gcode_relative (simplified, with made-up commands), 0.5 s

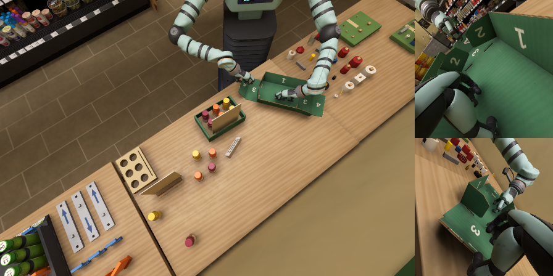R 469 -54 43, 4 12 -99, 32 94 13, 25, tips 13 14 89, 13 67 92, 5 37 63. L 560 158 1, 1 0 -100, 19 98 0, 29, tips 13 -11 90, 13 -68 91, 5 -36 62. Base. Camera 1104 -210 956, -32 -6 -95, 0 100 -6

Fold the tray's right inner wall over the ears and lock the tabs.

T1 G91 G1 X15.7 Y49.4 Z48.4 A5.9 B-2.3 C-0.2 S21.7
T1 M100 (thumb) 0.6 -2.7 1.1
T2 G91 G1 X0.8 Y0.9 Z5.1 A0.0 B0.0 C0.0 S30.9
T2 M100 (thumb) -0.2 1.0 0.6
